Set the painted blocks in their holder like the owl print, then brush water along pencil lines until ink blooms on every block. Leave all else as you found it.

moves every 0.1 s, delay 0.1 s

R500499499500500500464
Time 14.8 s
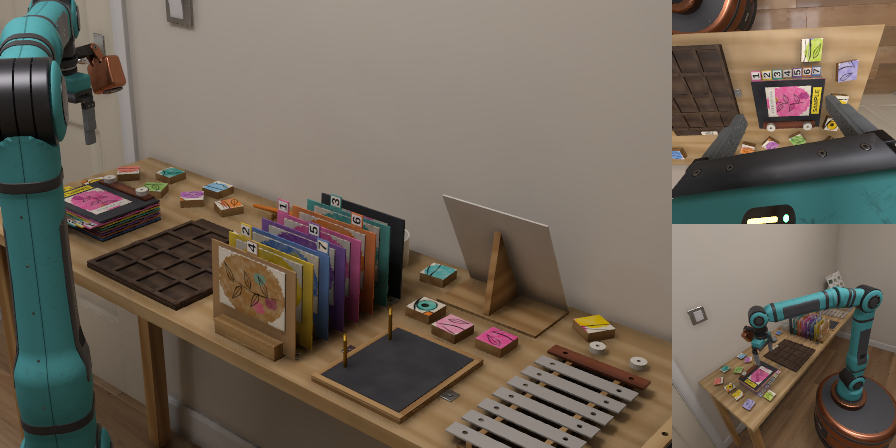C524 R368659708500600500414500551110

R507496496500498500500
R517491492499495501500
R535488484498490501500
R553487477497485502500
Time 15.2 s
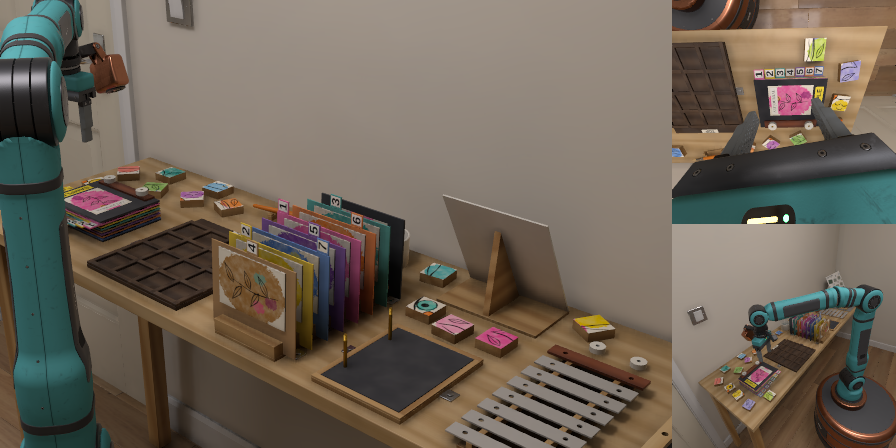C524 R370658707500600499413500549074

R566489471497481502500
R574491469496479501500
R577492467496478501500
R578493467495477500500
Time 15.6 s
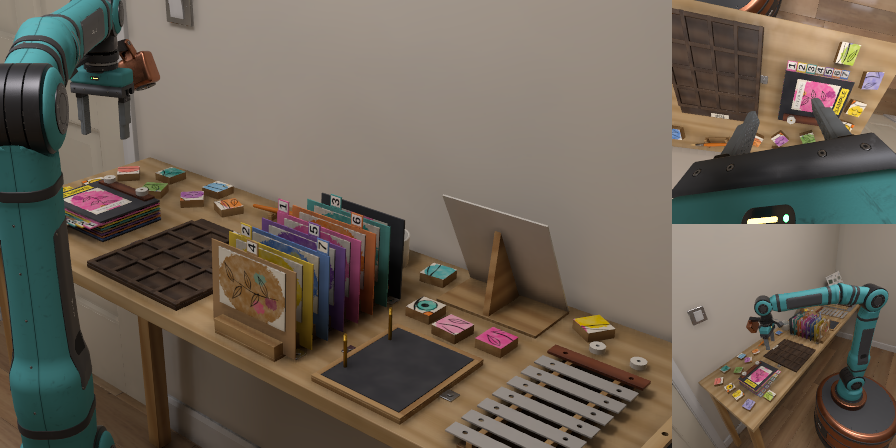C524 R391654698498600495405500530074

R578493467495477500500
R578493467495477500500
R579493467495477500500
R579493467495477499500
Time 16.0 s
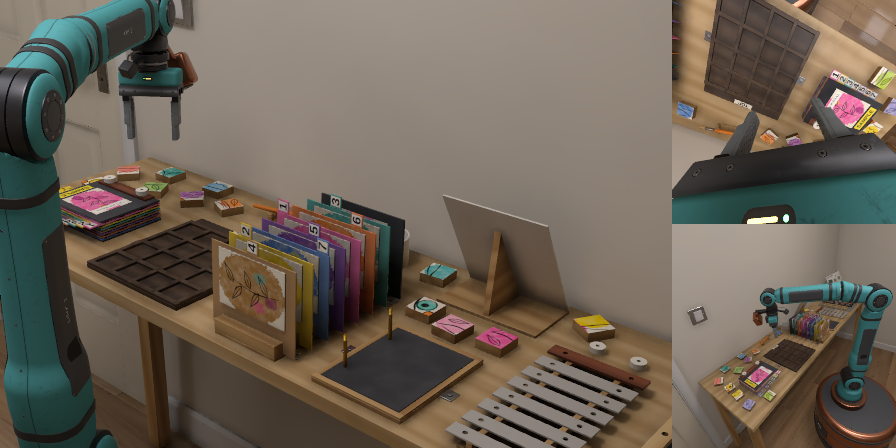C524 R416653688499599490400499505074

R579492467495477498500
R579492467495477498500
R579492467494476498500
R580492468494476498500
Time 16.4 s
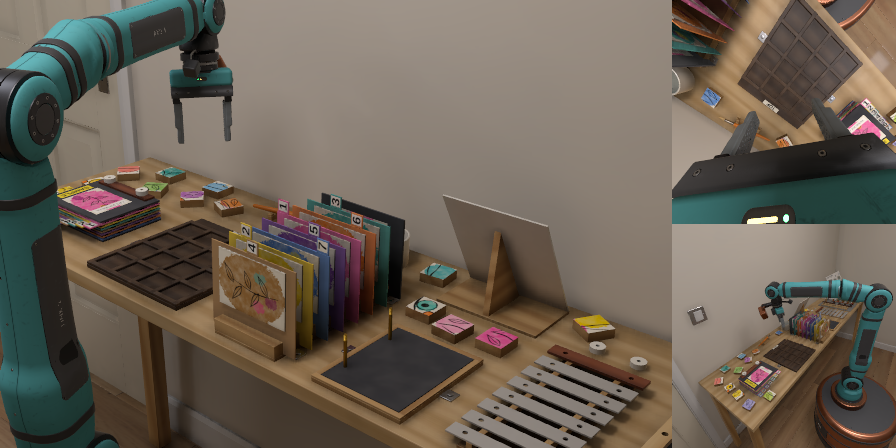C524 R442650678503599485402499479074

R580491468495476497500
R580491469495477497500
R580491468495477496500
R580492469495477496500
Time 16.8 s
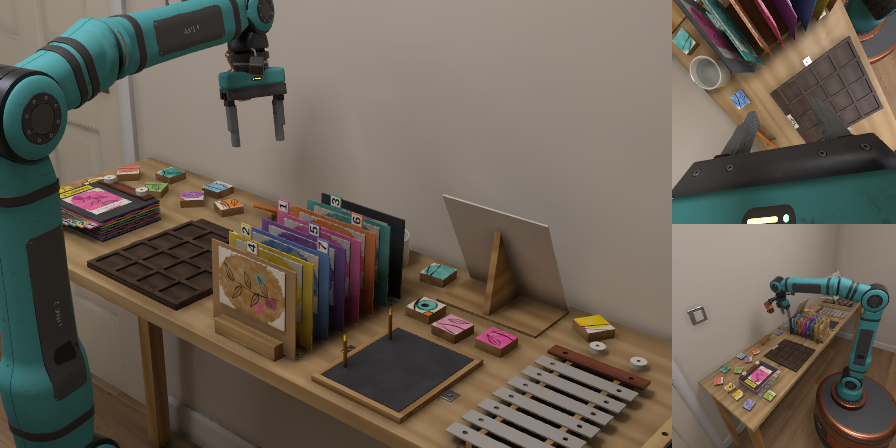C524 R467648668509598481411499454074

R580491469496477496500
R580491469496477496500
R580490469496477495500
R580490470496476495500
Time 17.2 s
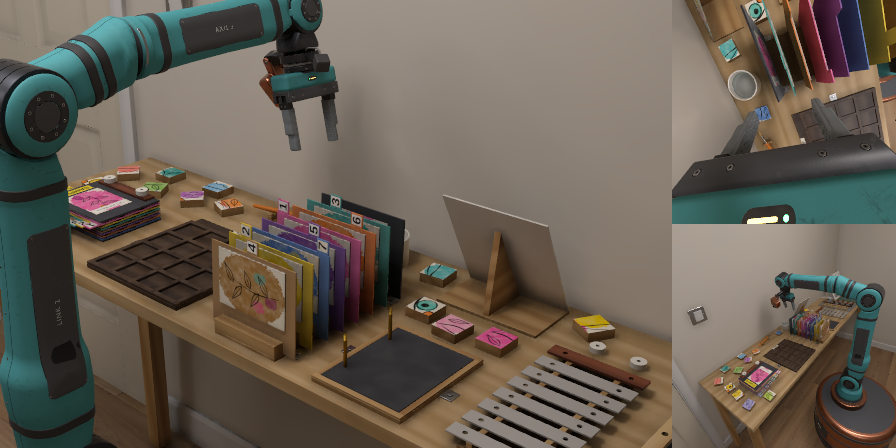C524 R493645658517597480426499433074

R580490469496477494500
R580489470497477494500
R580489470497477494500
R580488470497477494500
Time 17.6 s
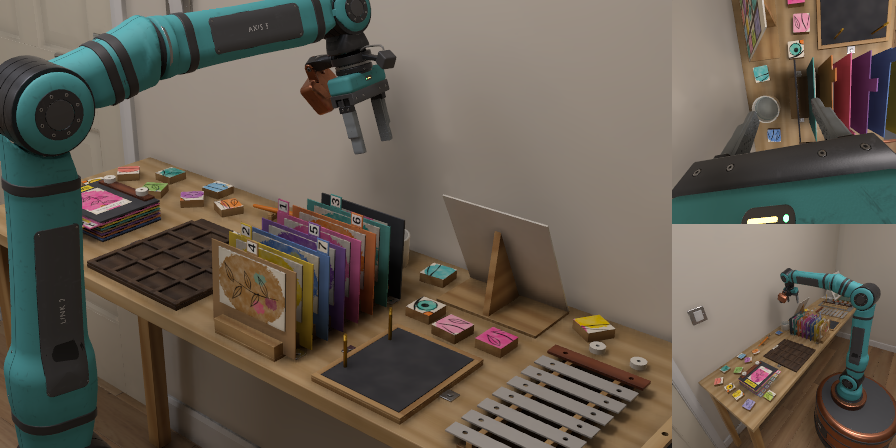C524 R519643648527595483445500416074

R579489471497477494500
R578490472498478494500
R569494475498481495500
R555499480499485495500
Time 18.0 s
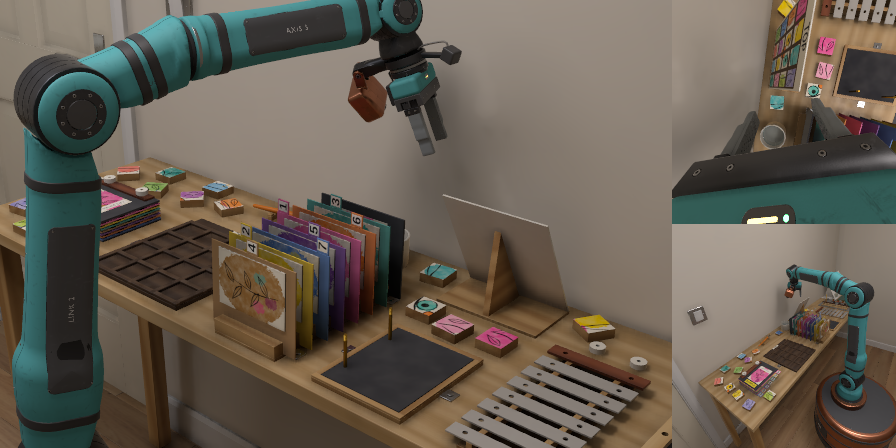C524 R544640639535593488468500405074

R536501487499490496500
hold
R507499497
R501499499500499499500
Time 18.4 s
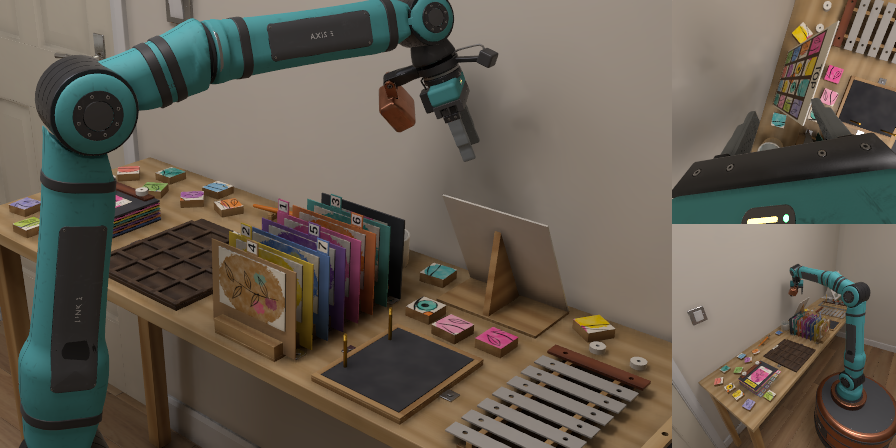C524 R556640635539592492479500402074

R500499500
hold
R498498502500500500505
R493498507501499500500
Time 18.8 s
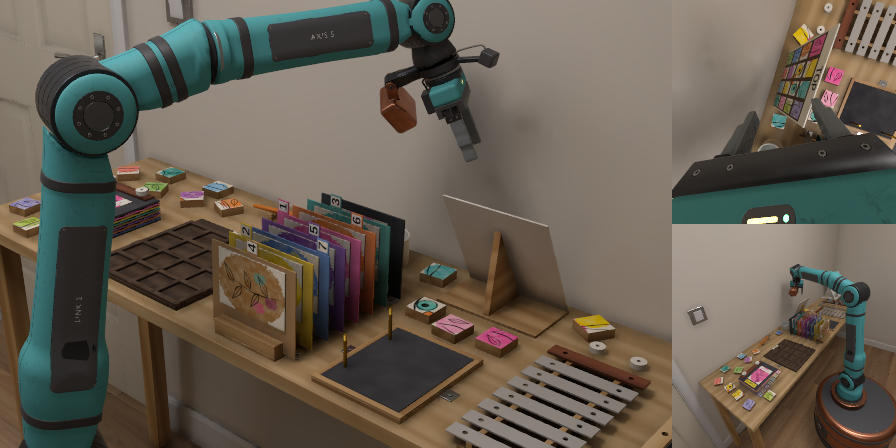C524 R556640634540591492480500402074

R485500515502499500500
R473512527503499501500
R461527537504500502500
R453542543504503504500
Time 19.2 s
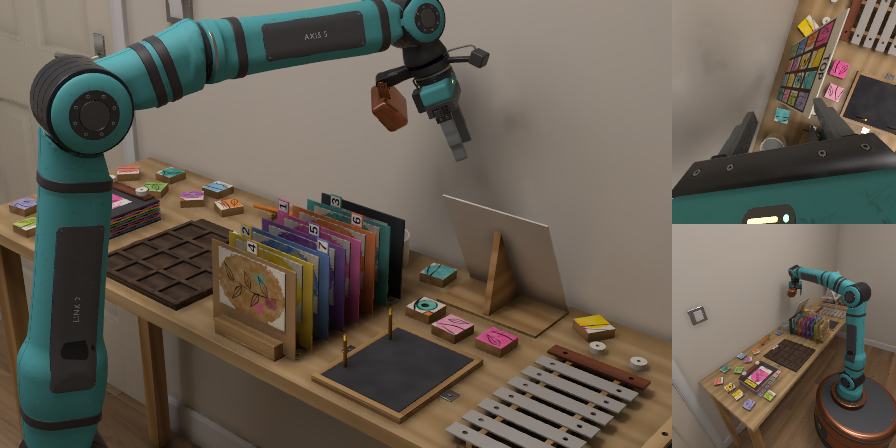C524 R551642640539592494480502402079

R449551545503505505500
R448557544502508507500
R449560544503509507500
R450561544504509507500
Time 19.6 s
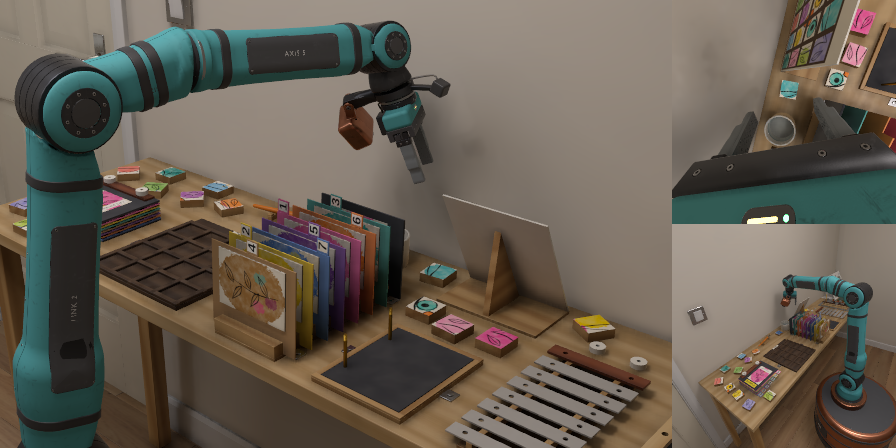C524 R536659655534594494474504403079

R450561546505509506500
R450560547506509507500
R450558548505510508500
R449555547504511511500
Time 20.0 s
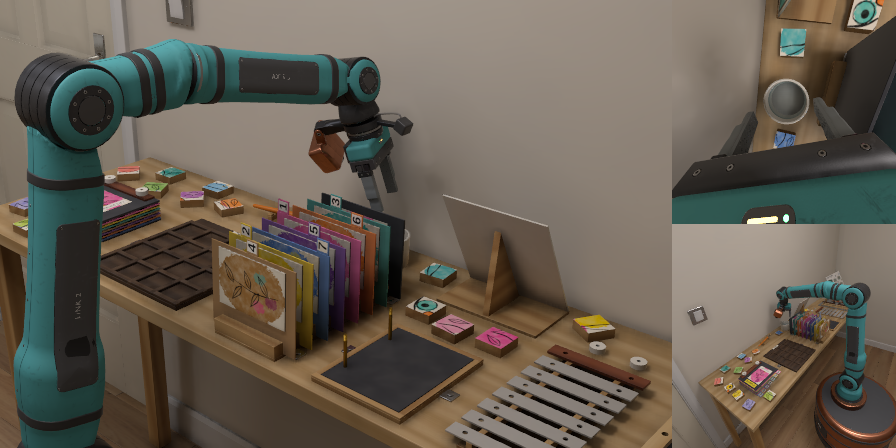C524 R520679670527596496464506407079

R450552544502512513500
R456544536501511513500
R467536525500509511500
R480522514
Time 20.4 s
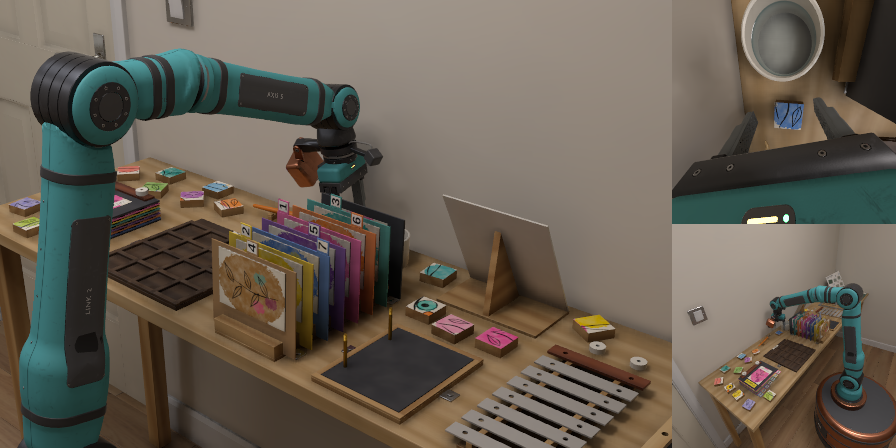C524 R505695683514599495452503412079

R490511506500503504500
R496503502500501502500
hold
hold
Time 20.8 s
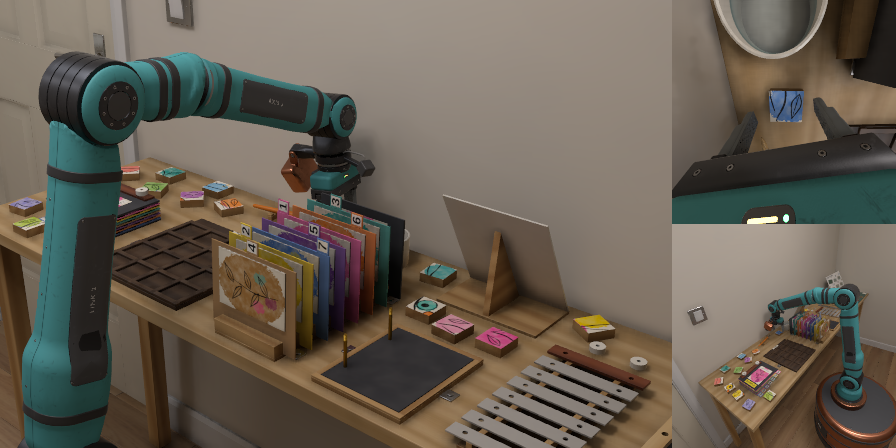C524 R502700686509599495449500414079

hold
hold
R499498499
R499497499
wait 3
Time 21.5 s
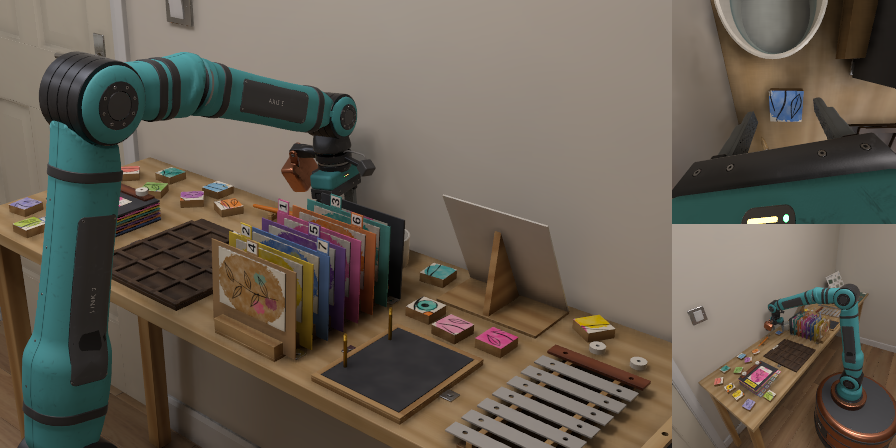C524 R502699686509599495449500414079

R499500499
R498507499500502500500
R498513498500504500500
R498516498
R498514499
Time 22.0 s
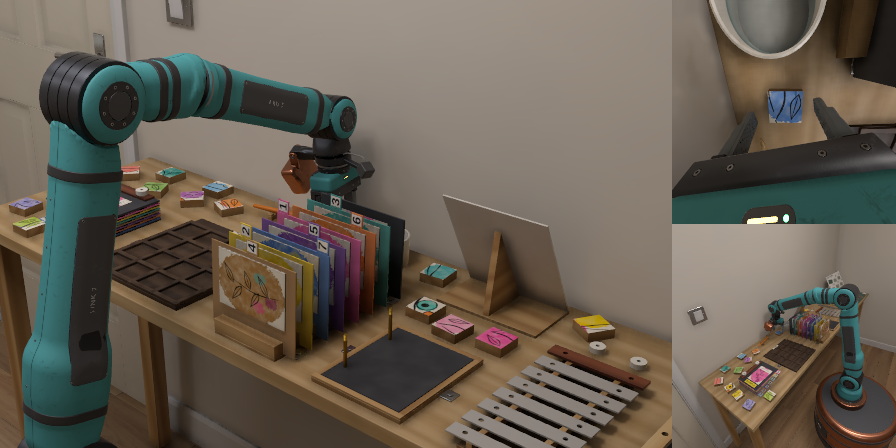C524 R501701686509599494447500415079

R499509499
R499504499500500500460
R499501499500500500460
R499499499500500500460
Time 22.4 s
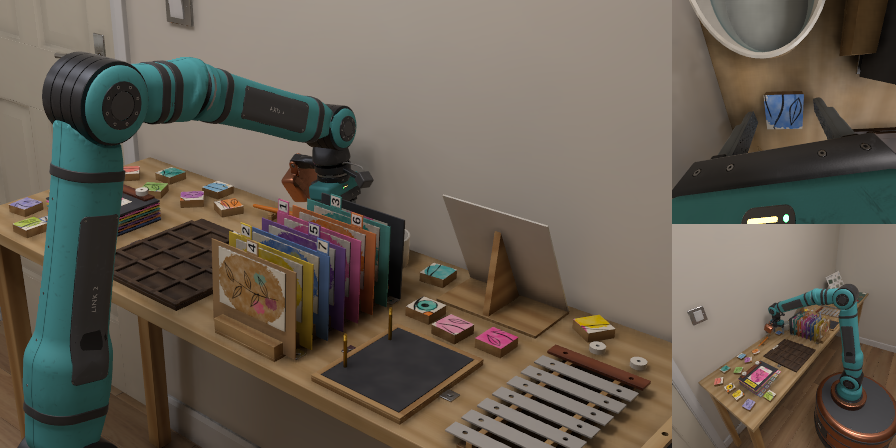C524 R501705685509599494446500416076

R499499500500500500460
R499499500500500500490
R499499500500500500490
R500499499500500500490
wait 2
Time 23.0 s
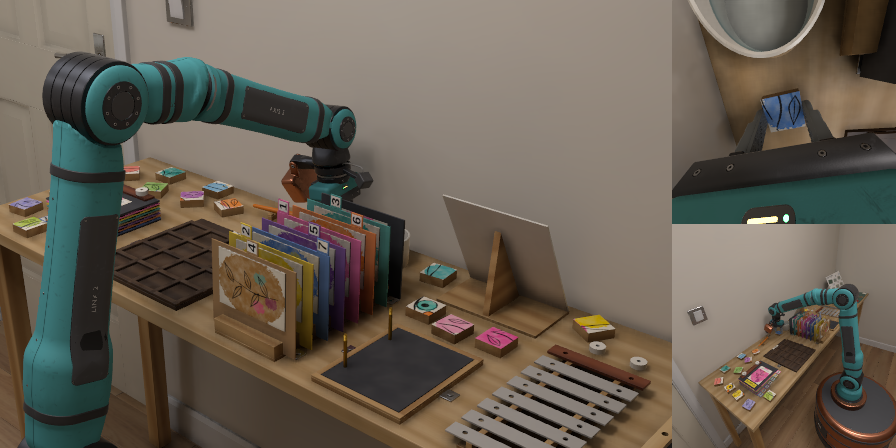C524 R501705685509599494446500416049

R499499500
hold
hold
hold
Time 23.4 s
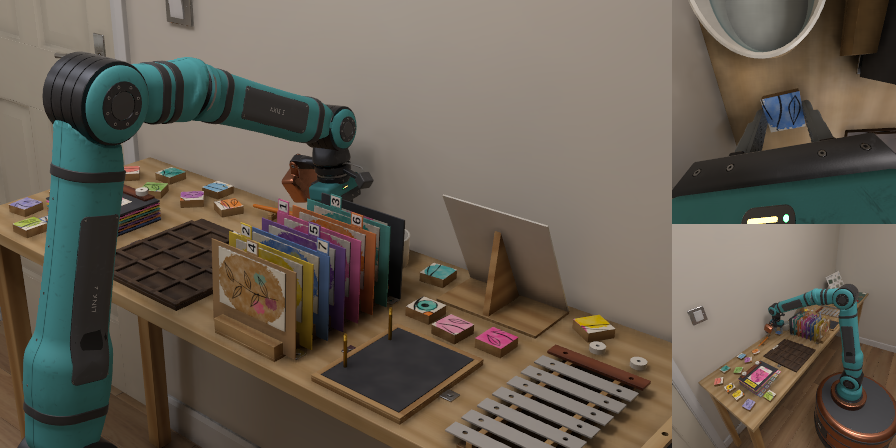C524 R501705685509599494446500416049

R491491499500504500500
R480483499500509500500
R462477498499517499500
R447477497499524499500
R436481496498530500500
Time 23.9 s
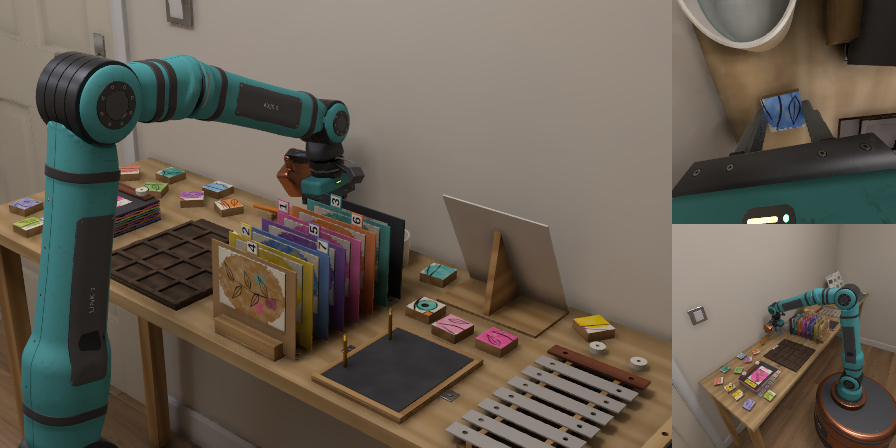C524 R496702685508599493439500421049

R431484495499533501500
R430488494500535501500
R430490493500536501500
R431493492501537500500
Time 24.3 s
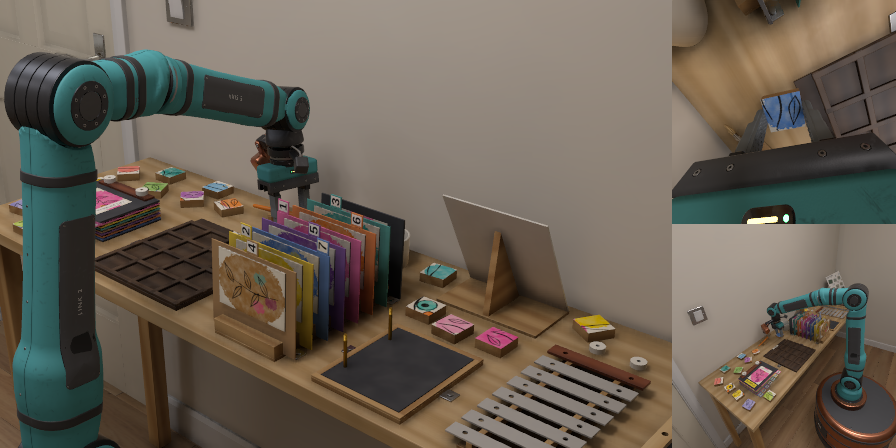C524 R475696684506599489415499447049

R431495491501538500500
R431496491501538500500
R432497491501538501500
R431497492501538501500
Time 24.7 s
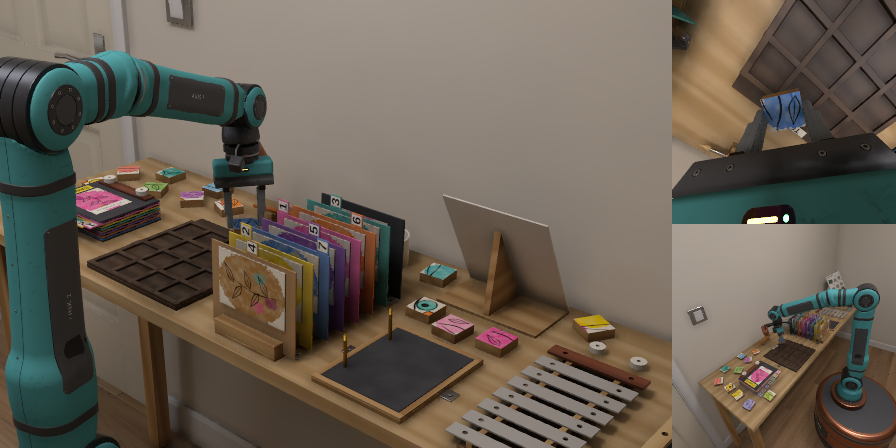C524 R453695682502599489401500486049

R431498492501538501500
R430498493500537500500
R430499493500536500500
R431502494500535500500
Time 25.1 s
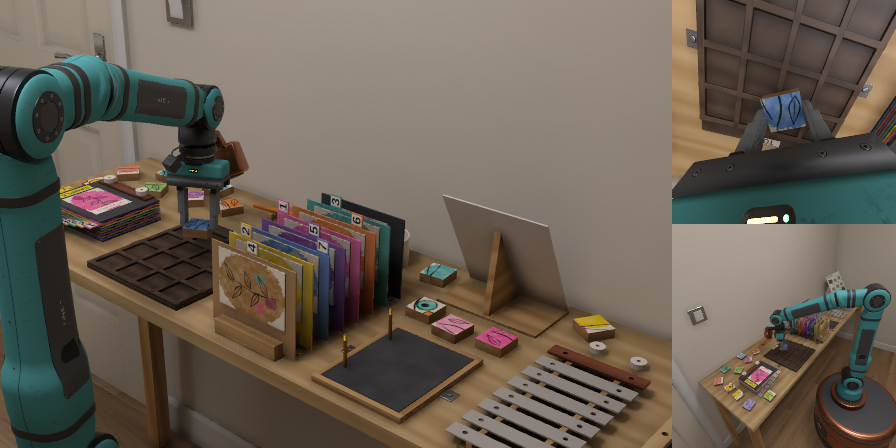C524 R431694679497599490404500528049

R435506494500532501500
R449512495500525501500
R464516496500517501500
R480514497
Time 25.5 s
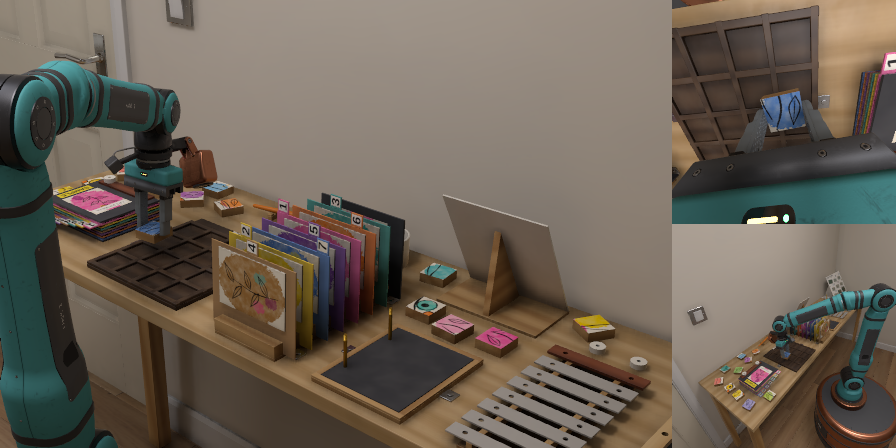C524 R410696678494599491420501560049

hold
hold
hold
hold
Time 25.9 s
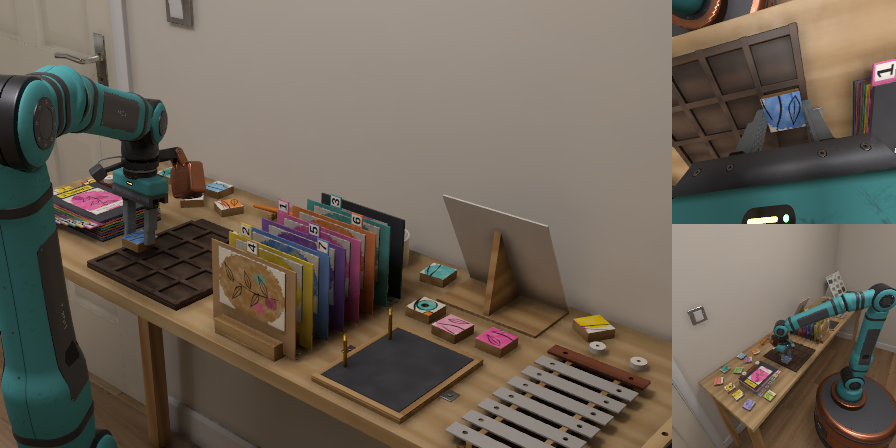C524 R405700677493599492425500566049

R500501500
R499504500501500500500
R499508499
R499509499
R500507499
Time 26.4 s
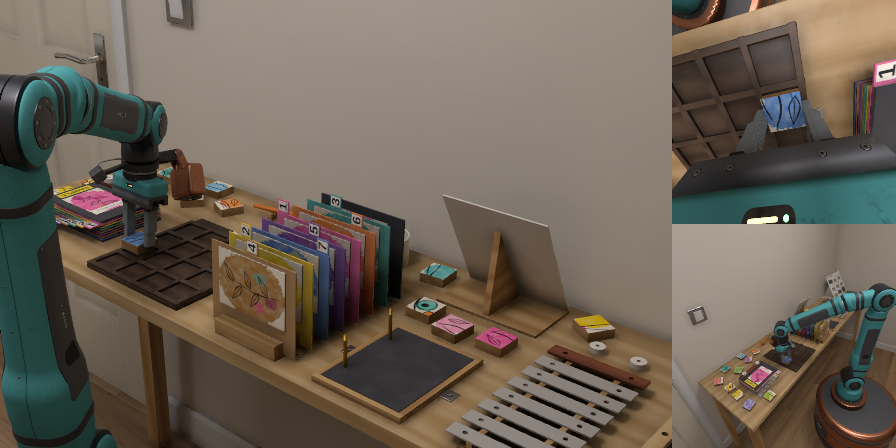C524 R404701677493599492425500566049

R500504499500500500511
hold
hold
hold
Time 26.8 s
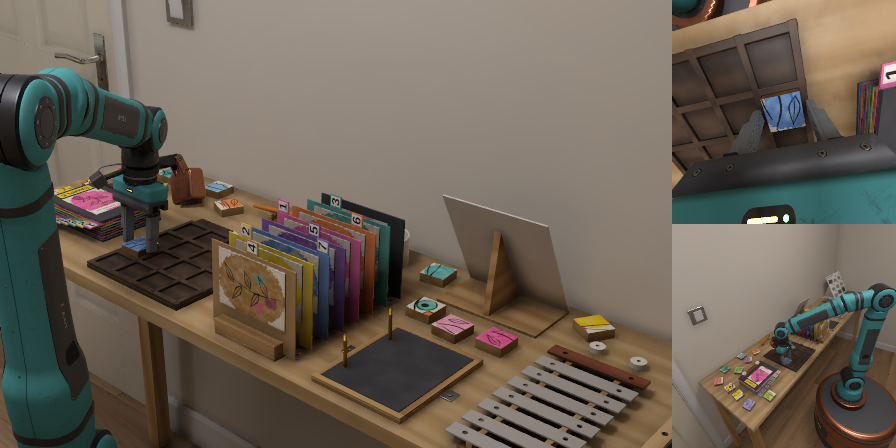C524 R404703677493599492425500566060

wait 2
R500491499
R499484500
R494476502
R486472505
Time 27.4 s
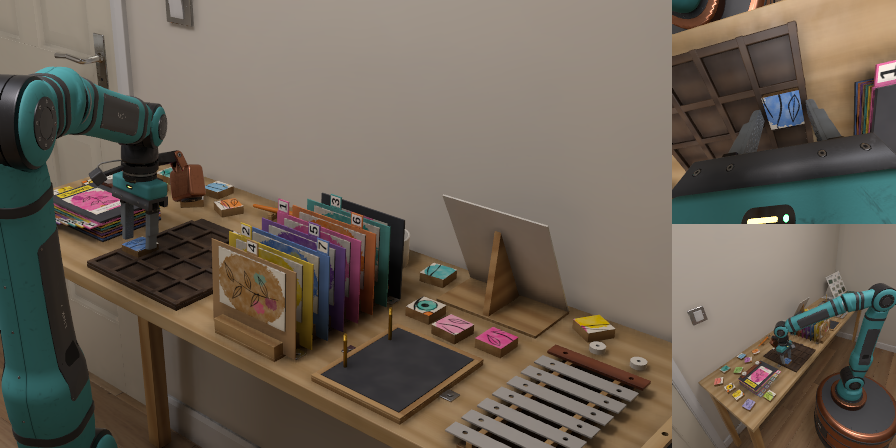C524 R404701677493599492425500566060

R471472513
R456476520500500500514
R442482527
R433488531
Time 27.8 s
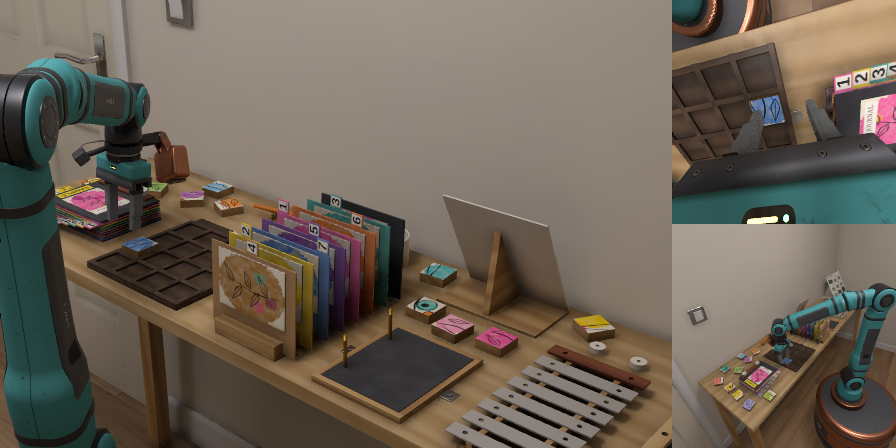C524 R395693682493600493425500566069

R428493532
R427498534
R426503534
R427507533
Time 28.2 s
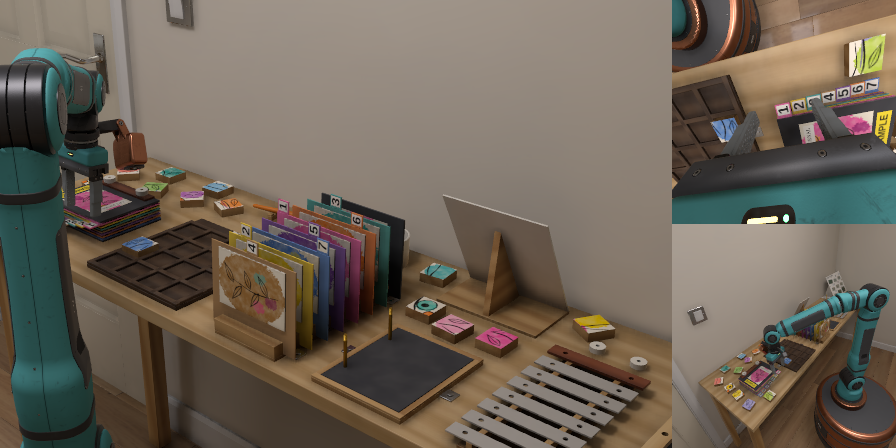C524 R372690693494600492425500566074

R430513532
R435517529
R448521523
R463521516
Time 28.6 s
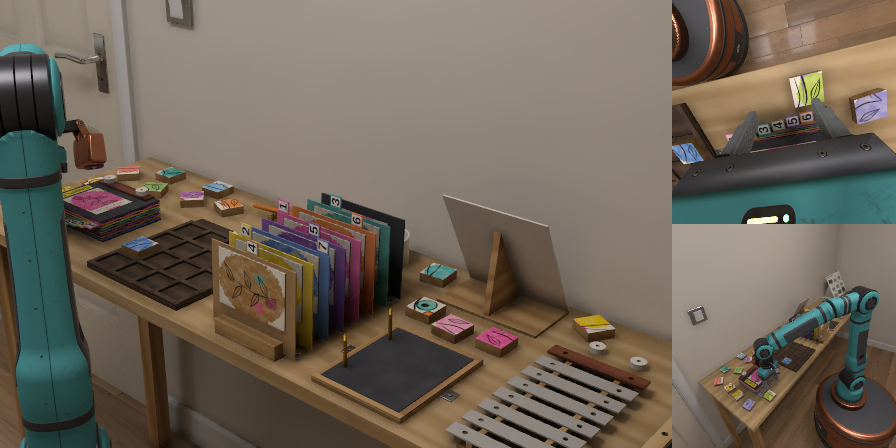C524 R350695703494600492425500566074

R480516509
hold
hold
hold
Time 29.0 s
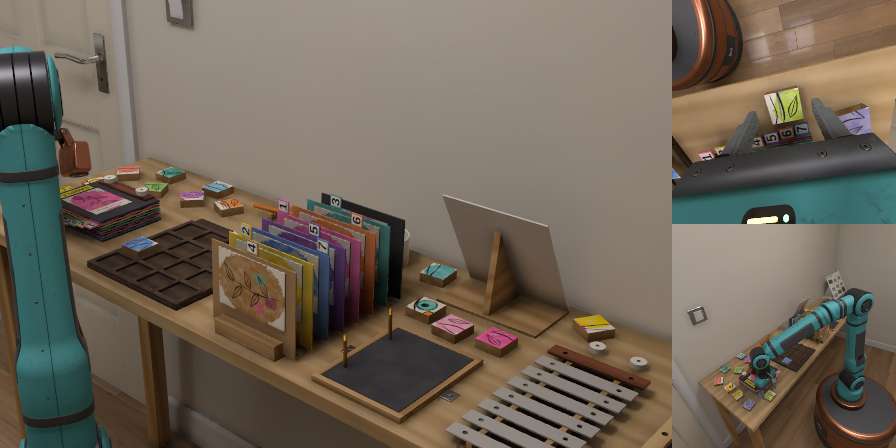C524 R343700707493599492425500566074

hold
R500506499
R501512499
R501515499
R501513499
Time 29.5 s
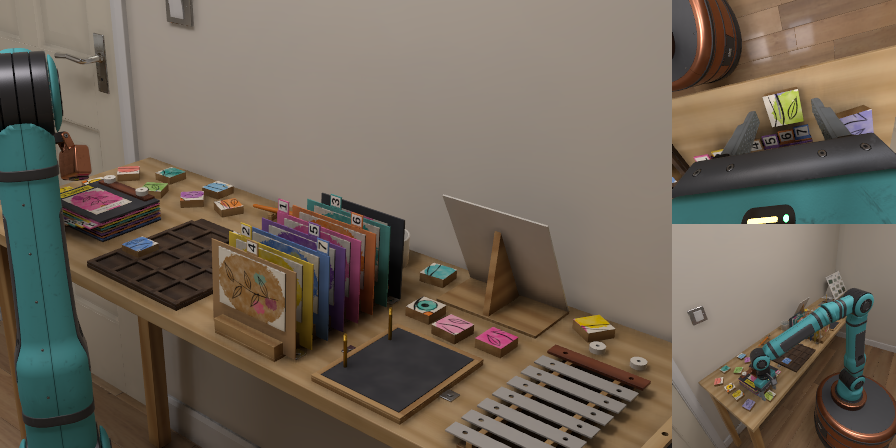C524 R343702707493599493425500566074

R500508499
R500504499500500500460
R500501499500500500460
R500500499500500500460
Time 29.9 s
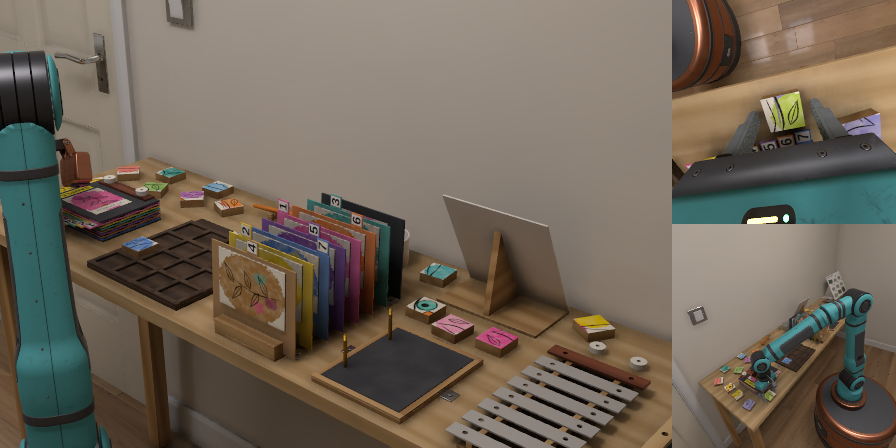C524 R343706707493599492425500566059

R500499499500500500460
R500499499500500500490
R501499499500500500490
R501499499500500500490
hold
hold
R500499499
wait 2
R505491493500494500500
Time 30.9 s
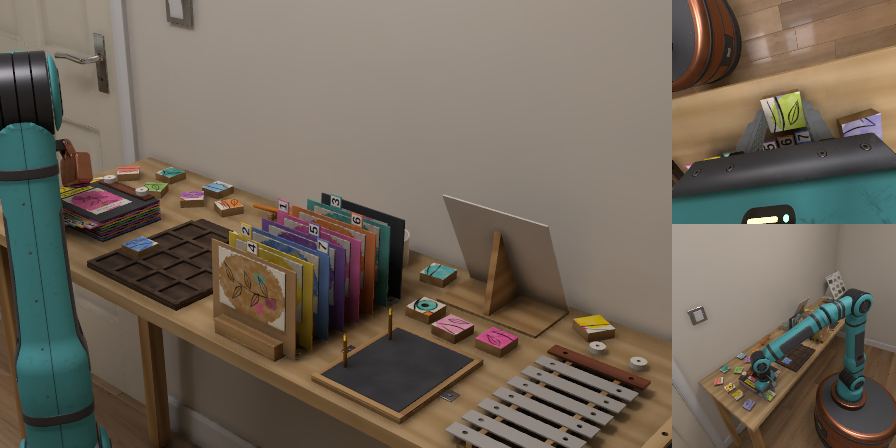C524 R343706707493599492425500566049

R510484485500487501500
R520478473500476501500
R528476464500467501500
R534478458500461501500
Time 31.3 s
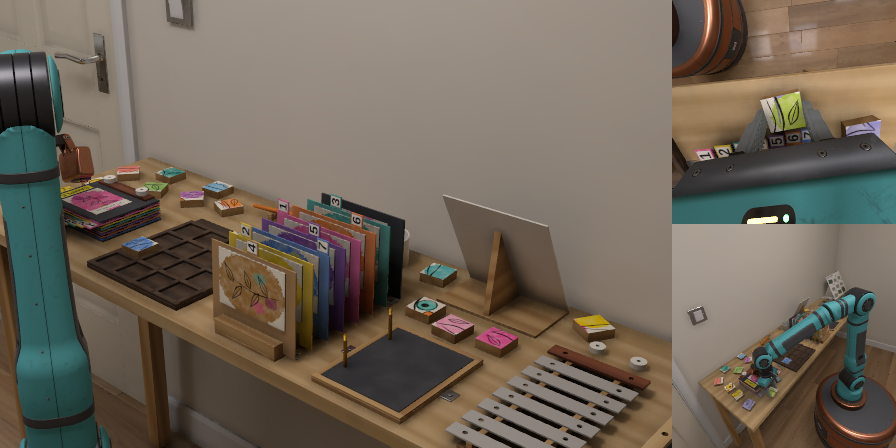C524 R347701702494599491415499553049

R538480457500458501500
R540483458500456501500
R542485460500455500500
R545487462500455500500
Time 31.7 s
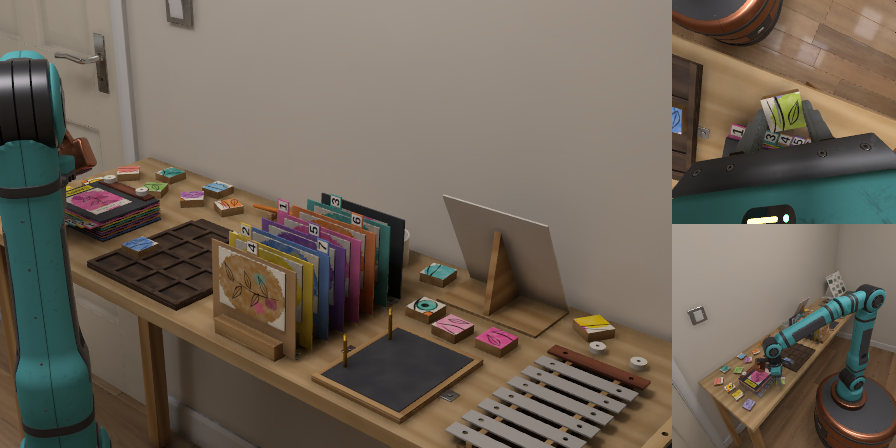C524 R359695689497599489400498508049

R547489465500455500500
R549491468500455500500
R551493471500455500500
R553495474500455499500
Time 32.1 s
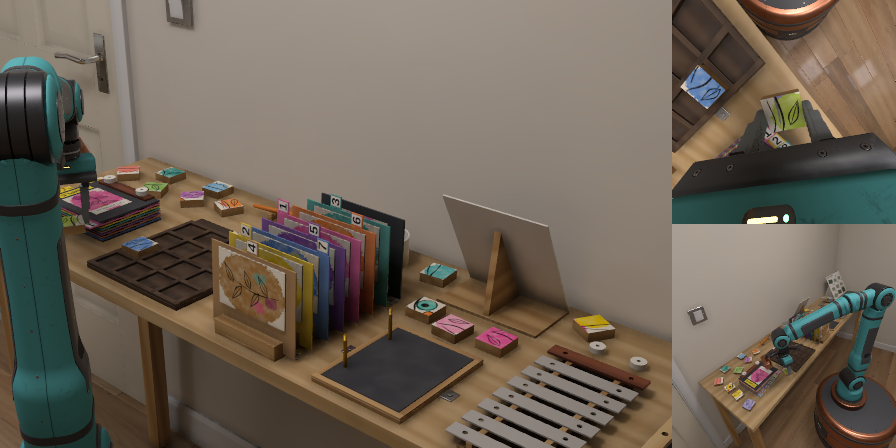C524 R374692678502599489409498459049

R555497477500455499500
R556499480500456499500
R557501482500456499500
R558502484501456499500
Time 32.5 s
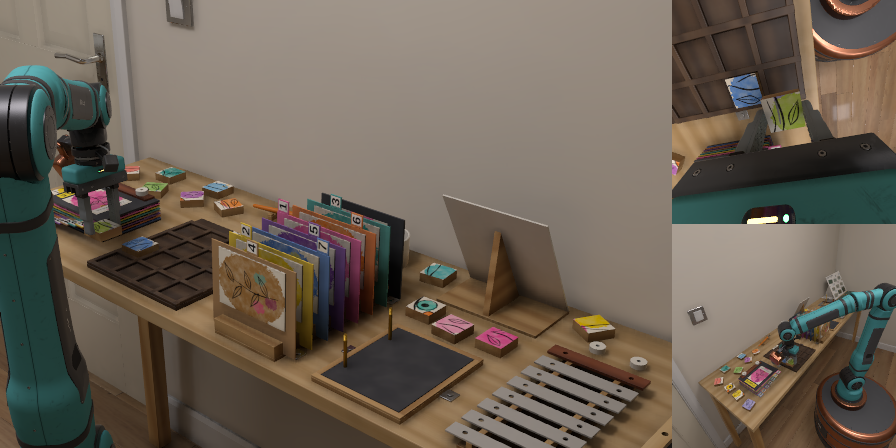C524 R392692671508599492440498420049

R559504485501456499500
R559504487501457499500
R559505487501457499500
R560504488501457499500
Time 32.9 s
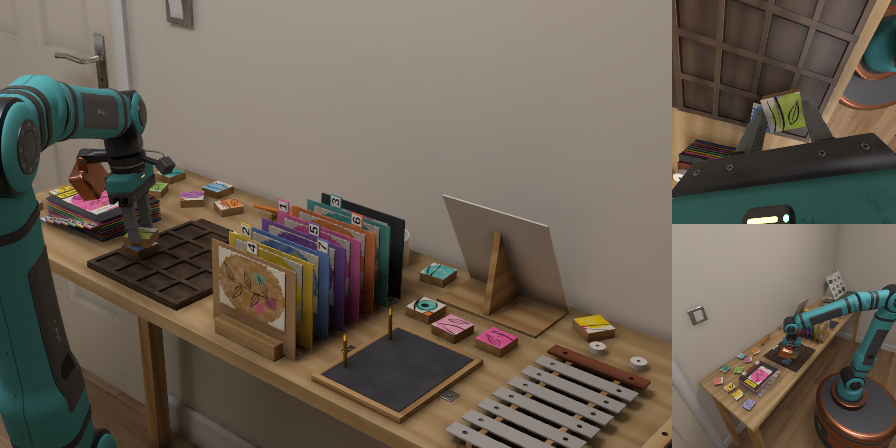C524 R410693666510599497485499401049

R560503488501457500500
R560502488500457500500
R559503487500457499500
R558504487500458499500
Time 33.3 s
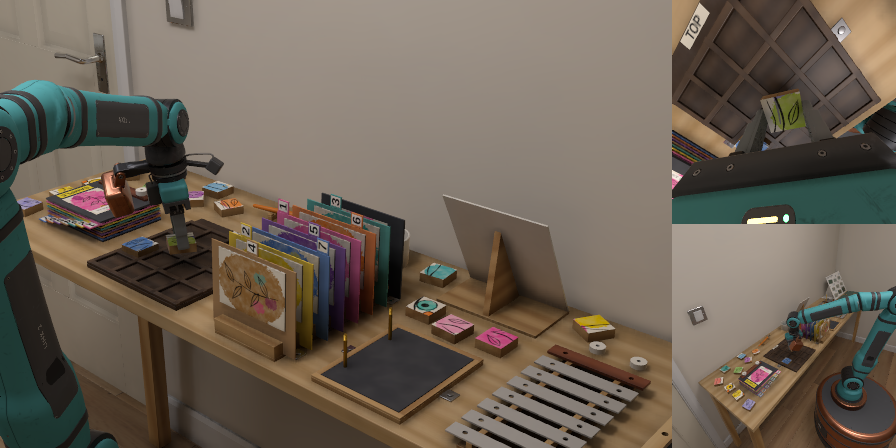C524 R430694662509600503533500406049

R555507487501460499500
R545512490501468499500
R532515493500477499500
R518512496500487499500
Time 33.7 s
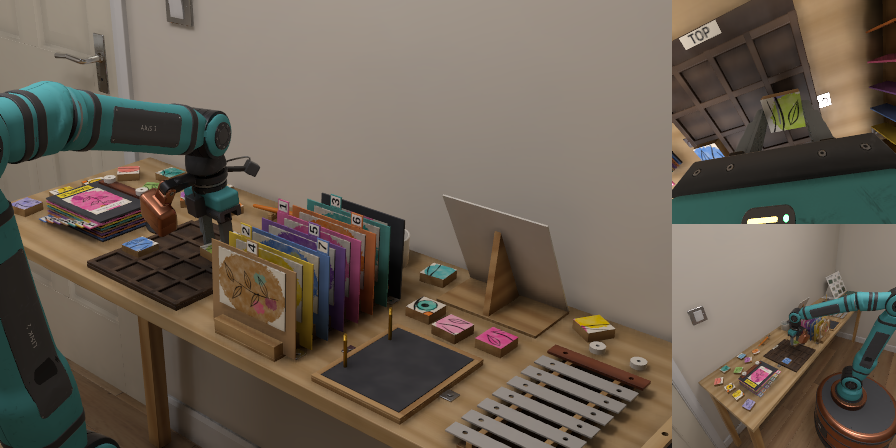C524 R446697658507599507569500427049

R508507498
hold
hold
hold
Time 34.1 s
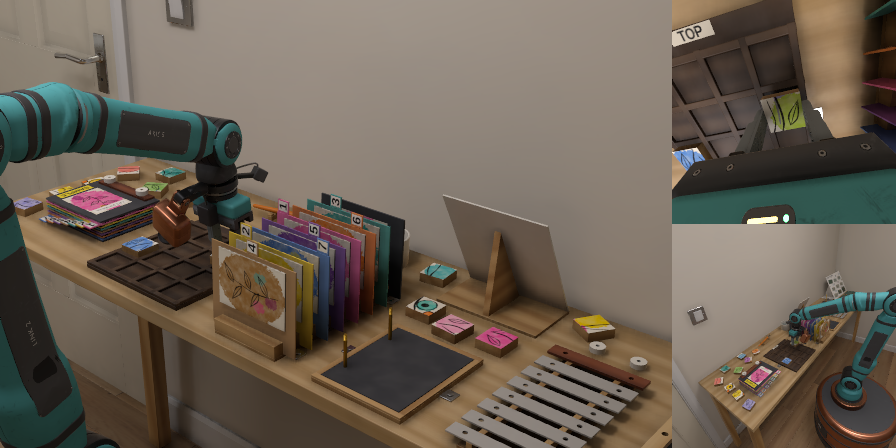C524 R450700658507599508574500433049

R500502500
R501504500
R501507500
R500508500
R500507500
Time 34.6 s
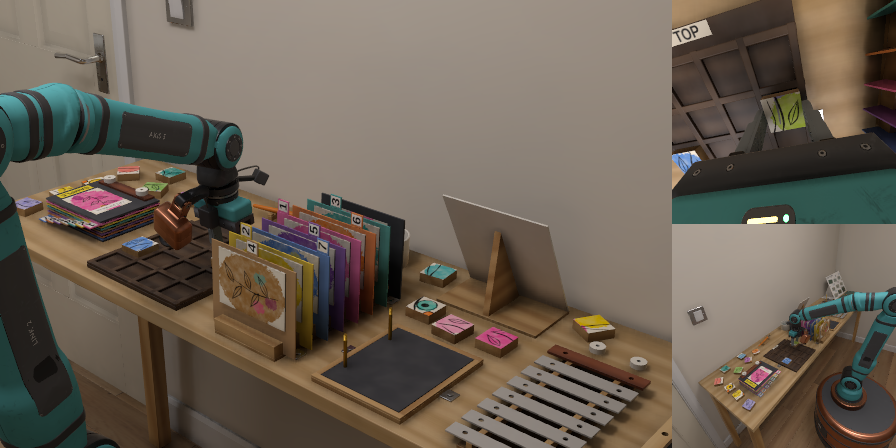C524 R450702658507599508574500433049

R499504500500500500511
hold
hold
hold
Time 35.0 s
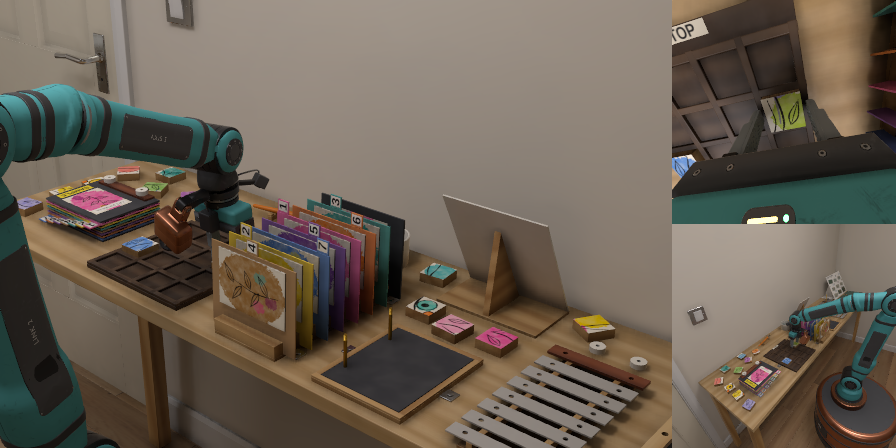C524 R450704658507599508574500433060

R500499499
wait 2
R500492499
R499485500
R498479506
R497478516501500500500
R494484535502499499500
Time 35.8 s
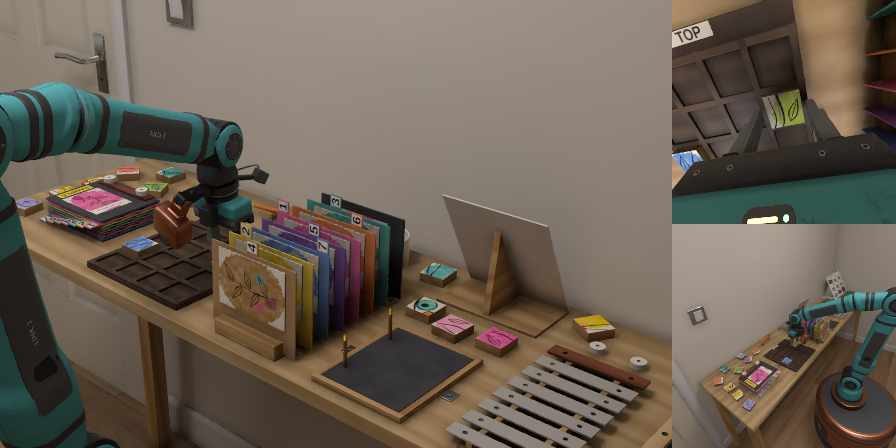C524 R450700658507599508574500433060

R491491553503499497514
R488498569505499496500
R487501578506499495500
R486501582507499495500
